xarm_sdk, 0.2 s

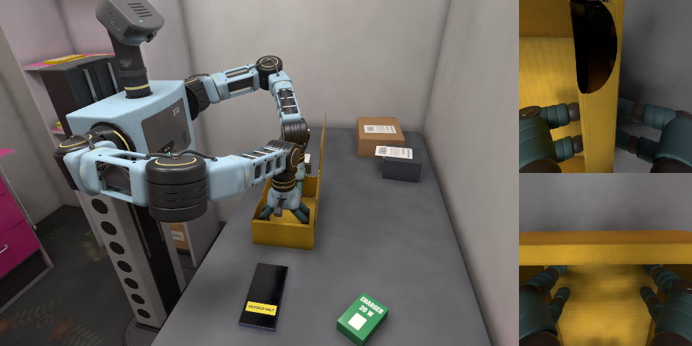R 435 -34 796, 0 0 -100, -100 -6 0, 91, tips 19 -54 131, 19 53 131, -19 53 131, -19 -55 131. L 428 140 777, 1 -3 -100, -7 100 -3, 5, tips 19 11 105, 19 -10 105, -19 -10 104, -19 10 104. Base. Camera 593 -657 1342, -29 82 -50, 95 29 -7
right.set_servo_cartesian([434.6, -34.2, 795.9, 179.9, 0.0, -86.4])
right.set_gripper_position(690)
right.move_thumb(19.1, -53.7, 130.9)
right.move_index(18.6, 53.1, 131.1)
right.move_middle(-18.6, 53.0, 131.1)
right.move_ring(-18.6, -54.9, 131.1)
left.set_servo_cartesian([428.3, 139.9, 776.5, -178.2, 0.4, -176.3])
left.set_gripper_position(35)
left.move_thumb(18.5, 10.9, 105.5)
left.move_index(18.6, -9.9, 104.7)
left.move_middle(-18.6, -10.0, 104.2)
left.move_ring(-18.6, 10.1, 103.9)
base.move(0.0, 0.0, 0.0)

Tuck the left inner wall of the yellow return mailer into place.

right.set_servo_cartesian([435.2, -35.1, 791.5, 180.0, -0.1, -86.3])
right.set_gripper_position(683)
right.move_thumb(19.4, -52.8, 131.0)
right.move_index(18.6, 52.3, 131.2)
right.move_middle(-18.6, 53.2, 131.1)
right.move_ring(-18.6, -54.9, 131.2)
left.set_servo_cartesian([427.7, 141.9, 762.1, -183.0, 0.1, -176.3])
left.set_gripper_position(0)
left.move_thumb(18.5, 9.6, 105.1)
left.move_index(18.6, -6.0, 103.9)
left.move_middle(-18.6, -7.0, 103.7)
left.move_ring(-18.6, 6.3, 103.6)
base.move(0.0, -0.1, 0.0)
